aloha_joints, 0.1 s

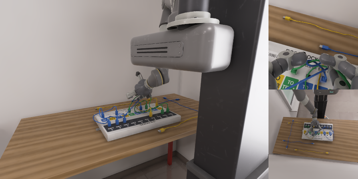R joints 36 68 12 133 -1 -82 86, 547 -79 140, 84 7 -54, 14 -99 8, 22, tips 0 -24 158, 30 125 156, 0 22 160, -30 42 191. Torso joints 970. Base. Camera -260 406 404, 83 -51 -23, -52 -85 -1
[0.636, 1.190, 0.203, 2.319, -0.025, -1.434, 1.501, 0.14, 0.000, -0.024, 0.158, 0.030, 0.125, 0.156, 0.000, 0.022, 0.160, -0.030, 0.042, 0.191, 0.970, 0.000, 0.000, 0.000]

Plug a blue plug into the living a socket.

[0.634, 1.223, 0.220, 2.310, 0.016, -1.495, 1.476, 0.14, 0.000, -0.024, 0.158, 0.030, 0.124, 0.157, 0.000, 0.022, 0.160, -0.030, 0.138, 0.140, 0.970, 0.000, 0.000, -0.001]
